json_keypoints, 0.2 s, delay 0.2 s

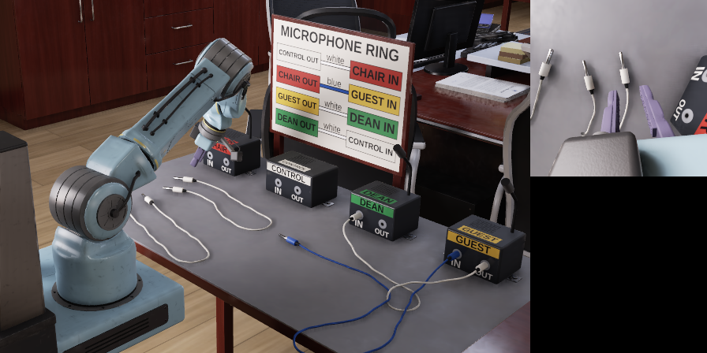R 585 330 67, -22 40 -89, 88 47 -1, 27. Base. Camera -639 -1116 814, 66 64 -39, 70 -71 1
{"arm": {"points": [611.7, 282.0, 173.4, 564.1, 318.6, 66.9, 605.9, 341.1, 66.5]}, "base": [0.0, 0.0, 0.000]}

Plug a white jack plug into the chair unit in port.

{"arm": {"points": [611.8, 280.5, 164.3, 564.8, 317.8, 57.6, 606.5, 340.4, 57.7]}}
